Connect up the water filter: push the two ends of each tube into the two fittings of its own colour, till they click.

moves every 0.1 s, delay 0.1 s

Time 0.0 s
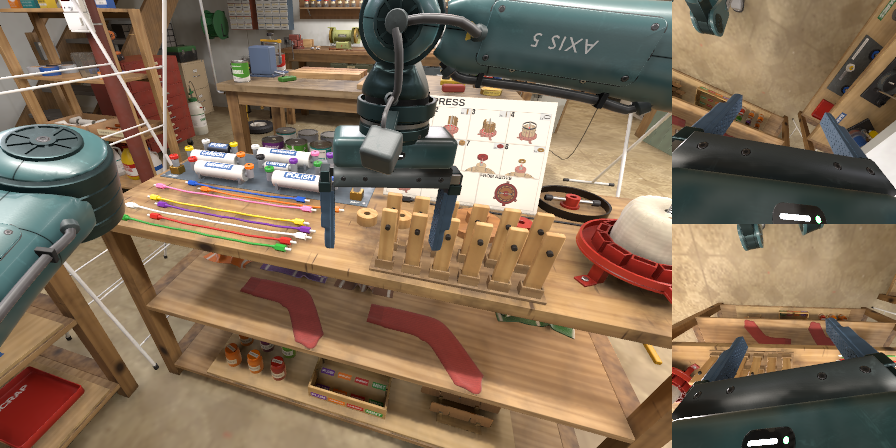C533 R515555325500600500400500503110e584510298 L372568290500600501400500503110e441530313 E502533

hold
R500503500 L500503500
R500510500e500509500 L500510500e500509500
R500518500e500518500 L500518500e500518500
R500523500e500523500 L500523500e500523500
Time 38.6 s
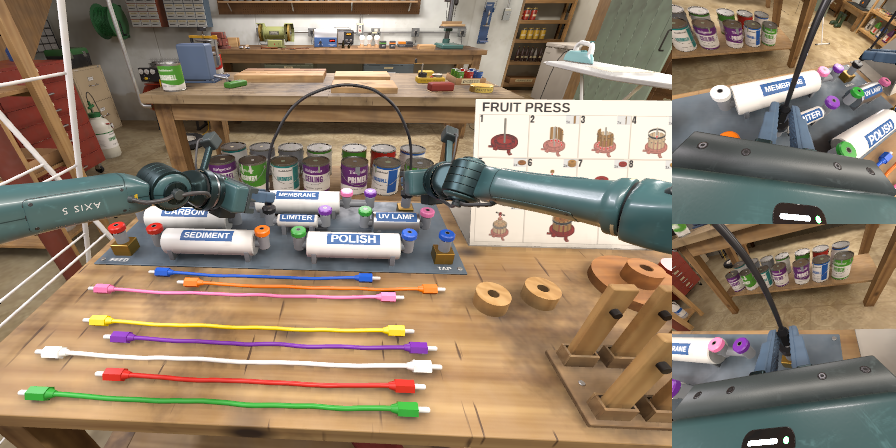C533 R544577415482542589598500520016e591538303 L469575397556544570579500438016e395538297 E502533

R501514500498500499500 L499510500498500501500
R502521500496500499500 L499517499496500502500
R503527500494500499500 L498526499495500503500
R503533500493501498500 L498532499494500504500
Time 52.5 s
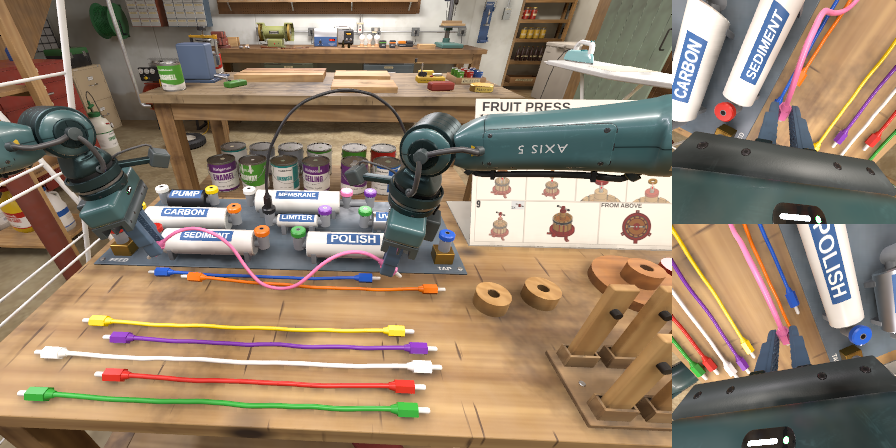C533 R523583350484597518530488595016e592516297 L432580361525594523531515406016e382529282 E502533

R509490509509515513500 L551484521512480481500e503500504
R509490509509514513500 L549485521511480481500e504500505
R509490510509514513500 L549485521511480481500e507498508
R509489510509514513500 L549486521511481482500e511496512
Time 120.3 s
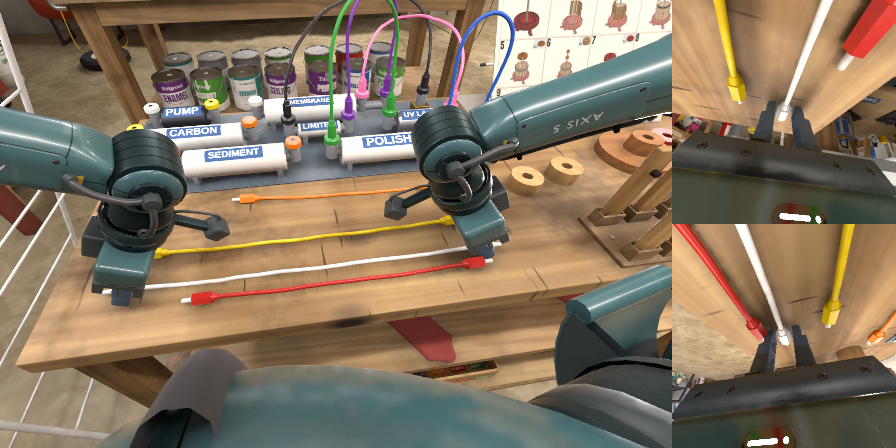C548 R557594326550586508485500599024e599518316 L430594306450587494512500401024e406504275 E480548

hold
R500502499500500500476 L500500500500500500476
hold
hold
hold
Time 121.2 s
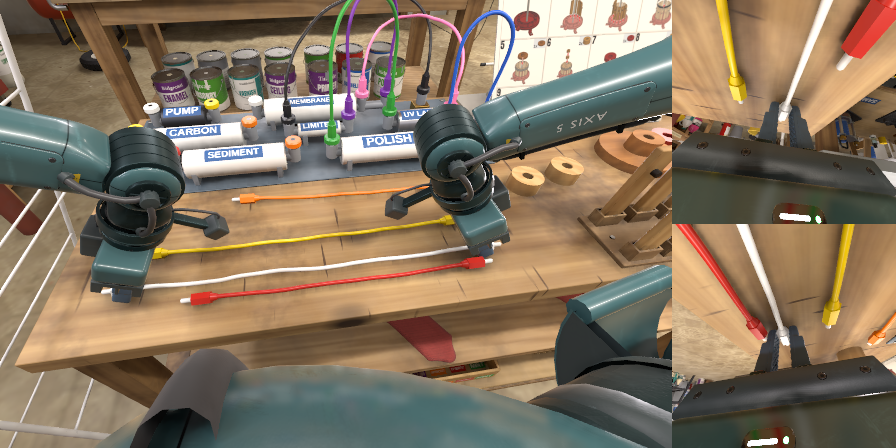C548 R557593325546588506485501599016e603519313 L431592306453588494512500401016e402503272 E480548

R491468501498502525500 L506469503505498475500
R487466506500505528500 L505467507507495473500
R481469513504510527500 L502470513509491476500
R476476521508516523500 L498478520512486482500
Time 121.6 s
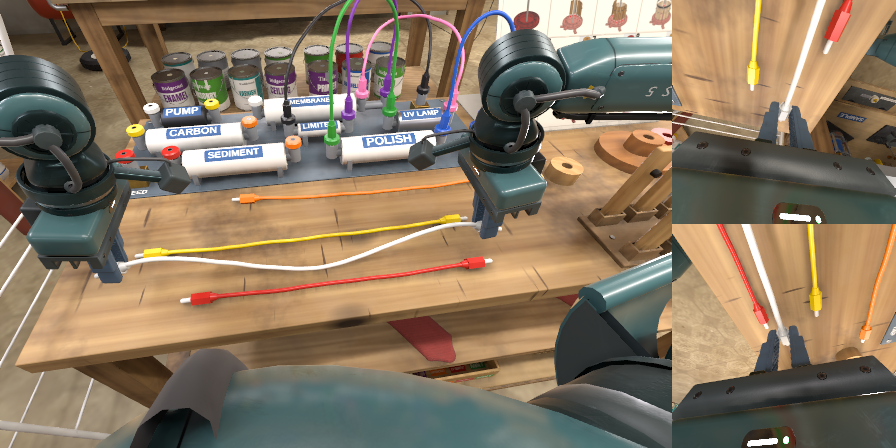C548 R552580327512599505490496599016e617526299 L433580308486599501517503402016e387504256 E480548

R471481527511521521500 L495483526514482485500
R470483529512523519500 L494486527515481487500e488503482
R470484530513524519500 L493486527516480488500
R469485531514525519500 L493485528516479488500
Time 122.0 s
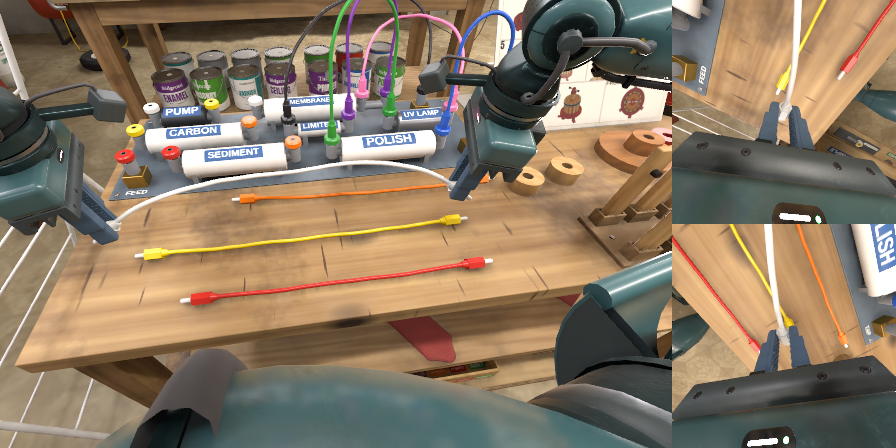C548 R540572338486597521524482596016e617525299 L431572318506598520543516411016e382506248 E480548

R466488530513524519500e492489509 L493487528515479488500
R462490529513524520500e486485514 L494488529515479488500
R459493529514524520500 L494491528515479488500
R458496528513524519500 L495494528516480488500
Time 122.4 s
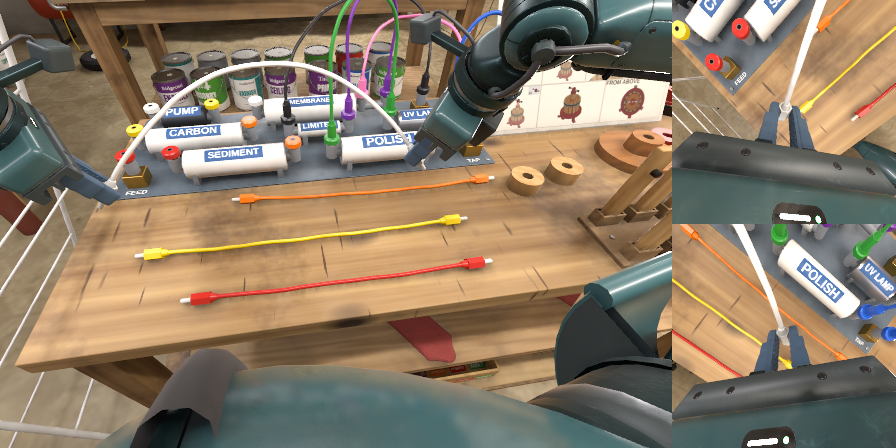C548 R526567351473584547561478576016e611519305 L429566330513589544571523433016e379508244 E480548

R457497527513524518500 L495497528516480488500
R456497528513524518500 L494497528515479488500
R455497528512521517500e449492535 L495497528515479488500
R456498528509516514500e447494530 L495497528515480488500
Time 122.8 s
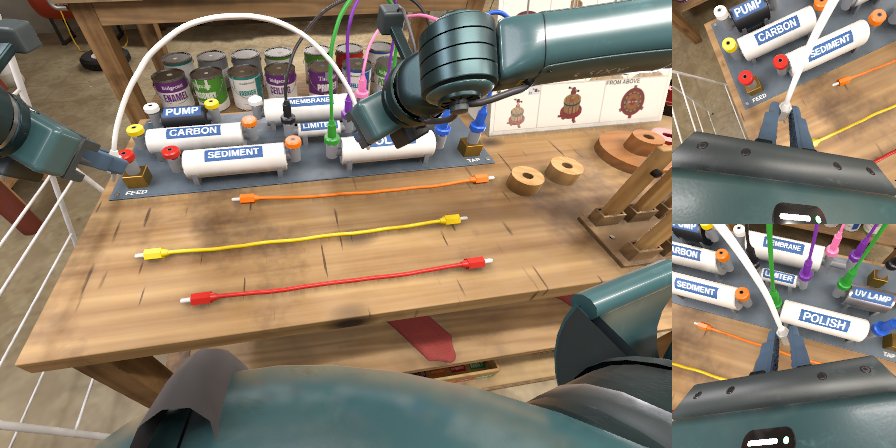C548 R507565363473566570587486546016e593515319 L427565342511575566591519462016e379510245 E480548

R455499529507512510500 L495497529514481489500
R454500530505508506500 L494497533513483490500e504512518
R454501530503505504500 L493499537510486492500e508511523
R454501530502503503500 L493500541507490495500e511510526
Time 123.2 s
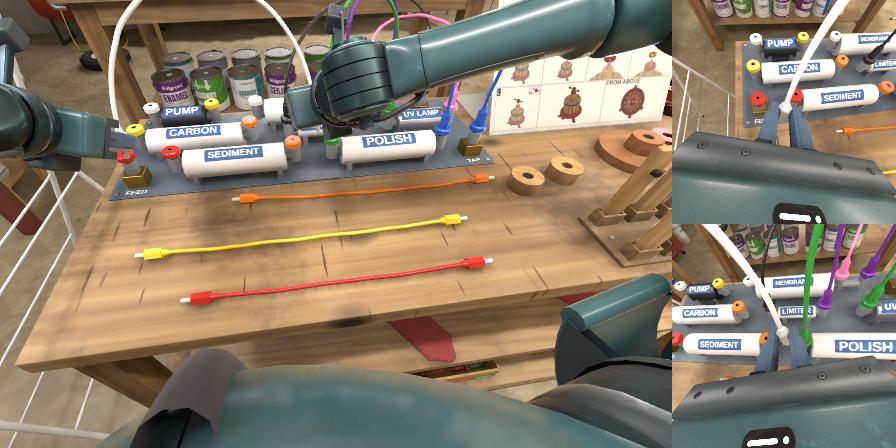C548 R489564375477556580595494531016e571514328 L425564355504560580599509489016e380515253 E480548

R454501529502503502500 L492501544505493497500e514509528
R454501529503504502500 L492500545505495497500e517508529
R454501529503504503500 L493501545504495497500
R456501529502503503500 L493501543504496498500
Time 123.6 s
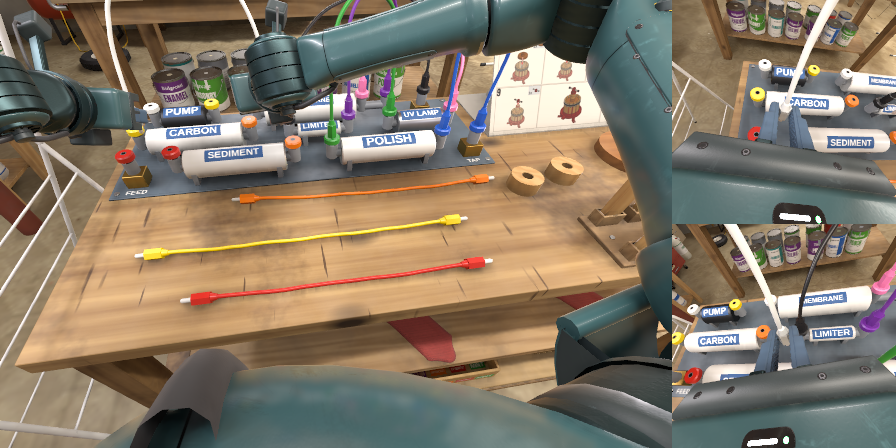C548 R469565387479553582596497526016e550518331 L422564373499554584600503499016e387519265 E480548

R460501526502503502500 L494501539503496498500
R470501520502502501500 L494500530503497498500
R481501512501501501500 L496499519502498499500
R492500506 L498499508
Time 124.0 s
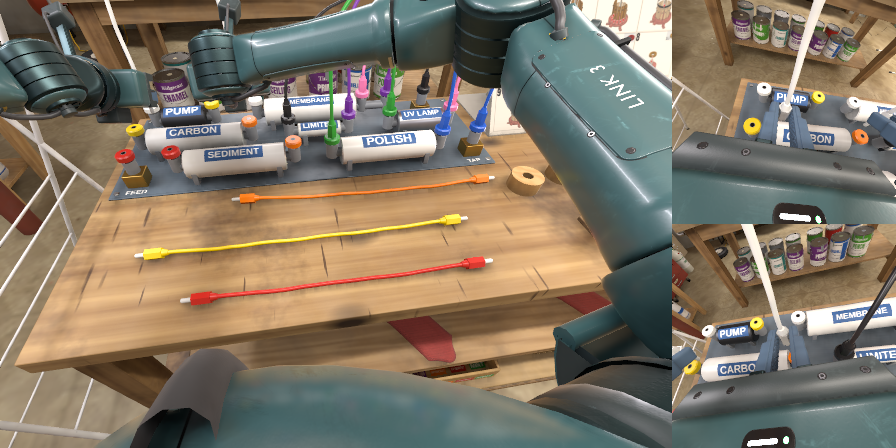C548 R454565397481550584597500522016e535523331 L420564388496550586600500504016e394523273 E480548

L500499502
R500500501
hold
L500500500
